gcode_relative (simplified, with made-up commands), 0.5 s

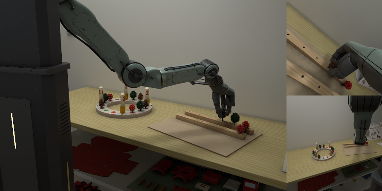R 531 -585 72, -5 -16 -99, 88 -47 3, 26, tips 19 31 149, 31 77 150, 8 77 150, -13 48 73. Base. Camera -813 -559 506, 93 26 -26, 27 -96 1

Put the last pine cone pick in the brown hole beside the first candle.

G91 G1 X15.7 Y43.4 Z87.8 A-0.3 B-0.2 C6.0 S11.2
M100 (thumb) 0.9 3.2 -0.9
M100 (ring) 0.0 1.9 -4.1
